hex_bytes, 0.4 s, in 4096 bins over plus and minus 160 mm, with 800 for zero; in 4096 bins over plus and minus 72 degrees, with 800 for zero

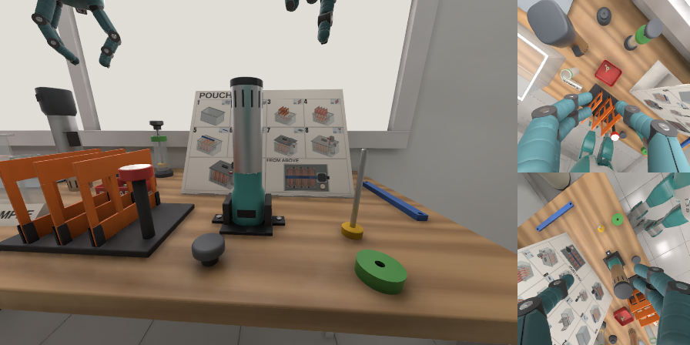R 74 -142 272, 0 100 1, -53 1 -85, 85, tips 0 -51 146, 12 50 146, -12 51 147. L -347 -137 399, 1 100 0, 85 -1 53, 32, tips 0 25 146, 12 -24 147, -12 -24 146. Base. Camera 165, 0 26 97, 100 0 0

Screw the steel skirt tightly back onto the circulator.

done
